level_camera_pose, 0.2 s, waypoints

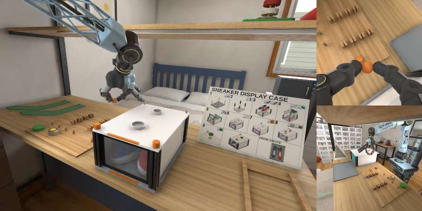R -186 209 715, -32 79 53, 86 1 51, 17, tips 0 -25 176, 30 123 159, 0 16 179, -30 122 159. Base. Camera 421, 2 31 95, 100 -6 0
R453552429468579553586501551017t500500500i500500500m500500500r500500500 B500500500

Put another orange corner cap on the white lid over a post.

R466551435479580556594500535002t500505499i500502498m500493498r500503498
